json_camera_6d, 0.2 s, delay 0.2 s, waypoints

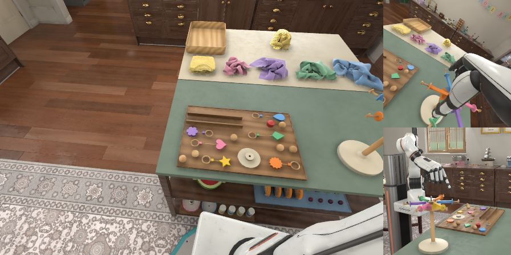R 660 -75 565, -10 53 84, 10 -84 53, 99, tips 21 -15 175, 22 147 177, 9 62 105, -14 57 93, -31 56 84. Base. Camera 1514, 0 -62 -79
{"arm": {"position": [0.660, -0.075, 0.565], "rotation": [-0.990, -0.140, -0.028, 0.103, -0.839, 0.535], "gripper": 0.099, "thumb": [0.021, -0.015, 0.175], "index": [0.022, 0.147, 0.177], "middle": [0.009, 0.062, 0.105], "ring": [-0.014, 0.057, 0.093], "little": [-0.031, 0.056, 0.084]}, "base": [0.000, 0.000, 0.000]}

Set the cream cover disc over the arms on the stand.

{"arm": {"position": [0.540, -0.040, 0.576], "rotation": [-0.858, -0.459, 0.233, 0.490, -0.594, 0.638], "gripper": 0.060, "thumb": [0.021, 0.015, 0.177], "index": [0.021, 0.126, 0.178], "middle": [0.008, 0.062, 0.105], "ring": [-0.014, 0.057, 0.092], "little": [-0.030, 0.056, 0.084]}, "base": [0.000, 0.001, 0.000]}
